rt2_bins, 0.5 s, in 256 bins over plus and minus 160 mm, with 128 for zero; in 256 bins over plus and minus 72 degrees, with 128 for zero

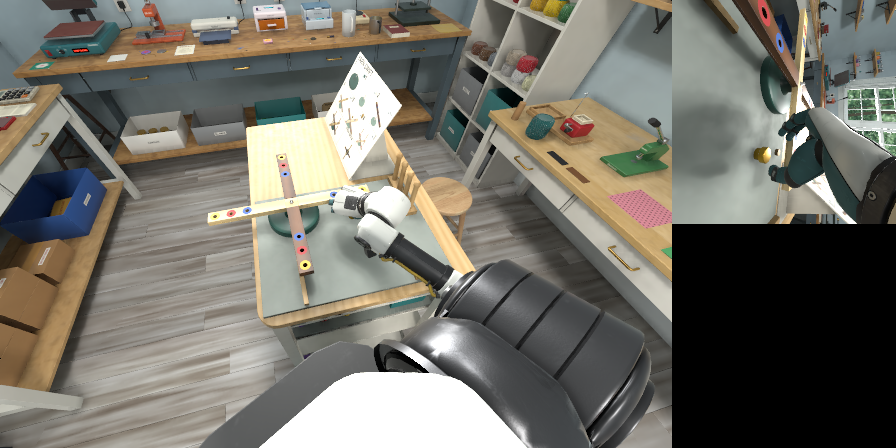R 434 -394 81, 37 -49 -79, 81 59 1, 48, tips 15 15 124, 24 78 126, 6 79 125, -10 40 66, -21 39 60. Base. Head -37 52. Camera 50 -51 668, 50 -37 -78, -60 -80 0

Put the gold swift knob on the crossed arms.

0 141 114 102 128 128 128 126 128 128 128 128 128 128 128 128 128 128 128 128 128 128 128 128 128 128 128 128
